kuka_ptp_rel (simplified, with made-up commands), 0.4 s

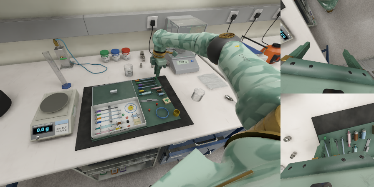R joints 95 48 -102 56 124 -92 -37, 586 -444 61, -1 1 -100, -95 31 1, 19. L joints 147 86 -120 128 -122 128 -148, 342 382 237, 0 -1 -100, -57 82 0, 110. Torso joints 298. Base. Camera 149 -43 508, 57 -37 -73, -54 -84 0

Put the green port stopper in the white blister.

R: PTP_REL {A1 -1.52, A2 -1.53, A3 0.74, A4 -4.37, A5 0.17, A6 0.47, A7 -3.22}
L: PTP_REL {A1 -0.04, A2 -0.09, A3 -0.02, A4 -0.05, A5 0.07, A6 -0.10, A7 0.08}
